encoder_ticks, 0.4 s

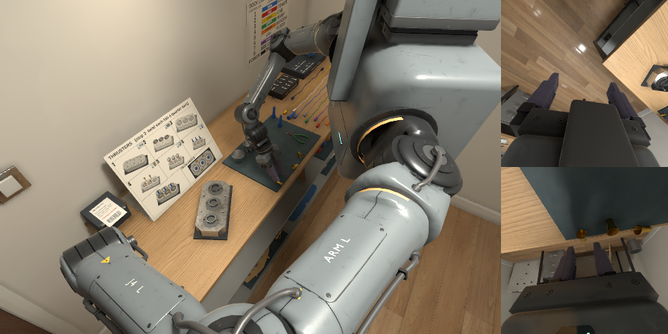R joints 46 55 -98 102 -61 -1 -19, 186 -240 59, -47 28 -84, -50 -86 0, 34. L joints 106 54 -127 98 -65 6 132, 481 374 269, 0 0 -100, 0 -100 0, 94. Torso joints 767. Base. Camera 249 529 951, 5 -67 -74, -100 -7 0
2572,2673,935,3210,1357,2040,1826,34,3251,2666,605,3160,1307,2115,3547,94,767,0,0,2048

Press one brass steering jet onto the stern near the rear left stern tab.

2561,2657,932,3181,1369,2040,1812,34,3251,2666,605,3160,1307,2115,3547,94,767,0,0,2048
